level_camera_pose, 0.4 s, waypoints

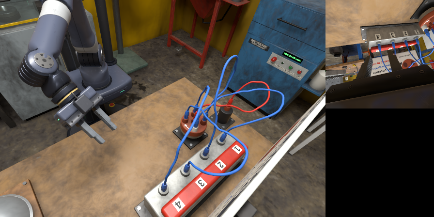R -124 434 290, 68 65 -35, 47 -2 88, 40. Base. Camera 661, 5 74 67, 100 -7 0
R469609322568565465547498588040 B500500500

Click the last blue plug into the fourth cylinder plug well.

done
